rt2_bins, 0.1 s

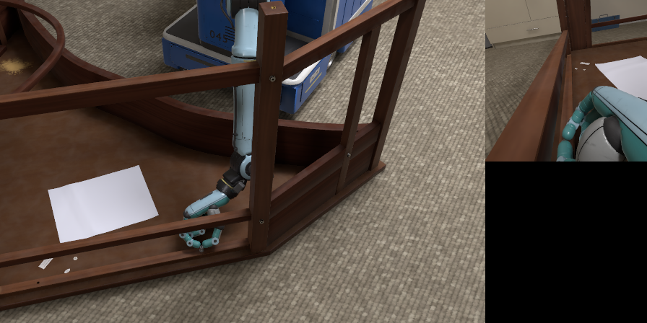R 973 312 51, 58 35 -74, 51 -86 0, 0, tips 20 43 128, 22 64 130, 8 53 75, -12 50 68, -26 49 61. Camera 1666 823 1287, -60 -34 -72, -51 86 2

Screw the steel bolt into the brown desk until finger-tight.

0 128 128 128 128 128 128 255 128 128 128 128 128 128 128 128 128 128 129 128 128 129 127
